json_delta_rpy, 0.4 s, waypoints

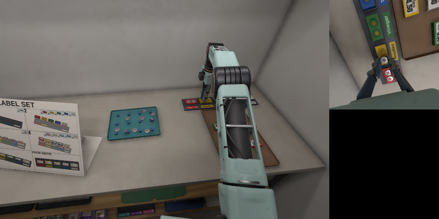R 721 -13 48, 0 0 -100, -98 -21 0, 23. Base. Camera 1 143 638, 71 7 -70, 10 -99 0

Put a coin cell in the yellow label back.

{"arm": {"position": {"x": 0.6, "y": -0.8, "z": -4.6}, "grip": 0.12}, "base": {"forward": 0.0, "left": -0.1, "turn_left": 0.0}}
